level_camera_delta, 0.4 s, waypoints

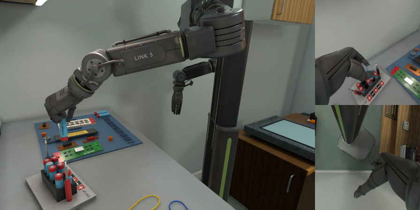R 147 421 1275, 2 80 60, -6 60 -80, 81, tips 13 -10 103, 18 89 104, 3 90 105, -11 90 102, -24 88 86. L -251 225 538, -15 91 39, 92 -2 40, 6, tips 13 -26 105, 13 -51 106, 5 -38 53, -8 -36 47, -18 -35 42. Base. Camera 1285, 1 31 95, 100 -3 0

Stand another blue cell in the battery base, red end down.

R500500500t500500500 L497538435517478510494t501488496i502513495m500501500r500501501l500500500 B500500500
